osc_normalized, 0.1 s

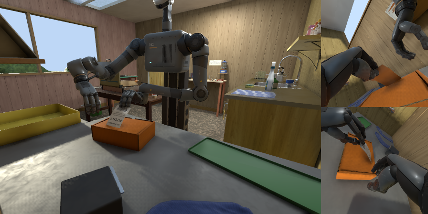R 560 -109 135, -5 2 -100, 31 95 0, 34, tips 17 21 124, 26 72 125, 6 72 125, -15 72 121. L 484 10 152, 85 28 -44, -41 -16 -90, 0, tips 17 -40 123, 24 -52 125, 6 -53 125, -13 -52 120. Base. Camera 966 524 339, -82 -51 -27, -53 85 1

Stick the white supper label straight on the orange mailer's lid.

[0.000, 0.000, 0.000, 0.000, 0.000, 0.000, 0.29, 0.000, 0.000, 0.000, 0.000, 0.000, 0.000, 0.000, 0.000, 0.000, 0.000, 0.000, 0.000, -0.022, -0.008, -0.050, 0.000, 0.000, 0.000, 1.00, 0.000, 0.000, 0.000, 0.000, 0.000, 0.000, 0.000, 0.000, 0.000, 0.000, 0.000, 0.000, 0.000, 0.000, 0.000]
